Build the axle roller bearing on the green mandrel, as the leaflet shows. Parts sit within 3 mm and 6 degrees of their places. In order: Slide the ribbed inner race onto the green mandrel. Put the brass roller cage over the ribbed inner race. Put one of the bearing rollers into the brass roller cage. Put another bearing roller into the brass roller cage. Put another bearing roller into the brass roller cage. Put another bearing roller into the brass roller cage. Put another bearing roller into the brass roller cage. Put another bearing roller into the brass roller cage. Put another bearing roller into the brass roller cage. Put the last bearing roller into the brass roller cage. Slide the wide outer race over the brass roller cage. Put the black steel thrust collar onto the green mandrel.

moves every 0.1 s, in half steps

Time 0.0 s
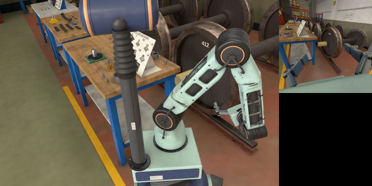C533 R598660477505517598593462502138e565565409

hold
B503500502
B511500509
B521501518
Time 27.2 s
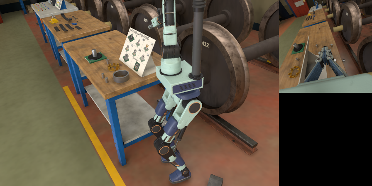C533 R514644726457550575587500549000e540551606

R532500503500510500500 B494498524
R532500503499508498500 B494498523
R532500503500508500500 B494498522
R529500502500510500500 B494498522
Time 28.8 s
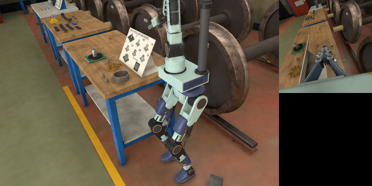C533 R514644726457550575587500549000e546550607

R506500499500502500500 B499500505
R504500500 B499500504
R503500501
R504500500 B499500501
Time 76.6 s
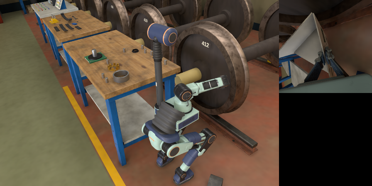C533 R588841734493574567556558441002e644737639

R482500513507494501500
R490500507
hold
hold
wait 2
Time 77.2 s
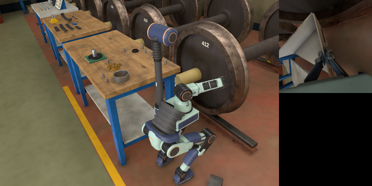C533 R585842736491573568557560444002e644739640

R506496504502502499500
R512494508502504499500
R513492509501508497500
R512492512503510497500
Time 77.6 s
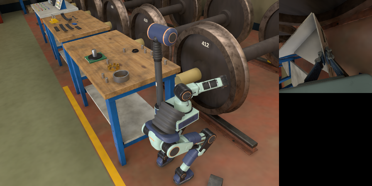C533 R587841737494573568557559442002e643738641

R507494515506508495500
R500496515509508496500
R485498516513506499500
R469500514513502500500
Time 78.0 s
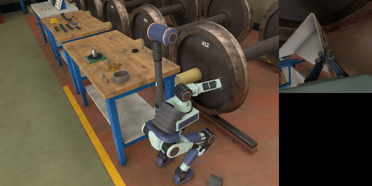C533 R588840740503570571555558440002e642744642

R458504508513496500500
R453506502512490501500
R454510497506486504500
R459510497503484505500
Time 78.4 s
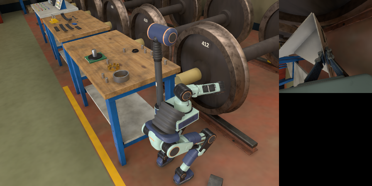C533 R577842741498565576557563448002e640752643

R458512500500482504500
R460512505500482504500e491492519
R463512515503484505500e488500521
R464510523505488506500e485518516
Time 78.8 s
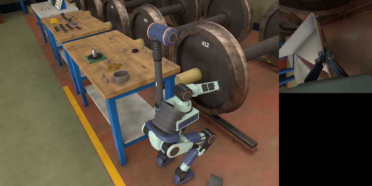C533 R570845742487565575562564455002e638751647

R464510527505490506500e484526514
R466506531507492506500e483530512
R473504532506494504500e483532510
R474504530506496504500e483532510
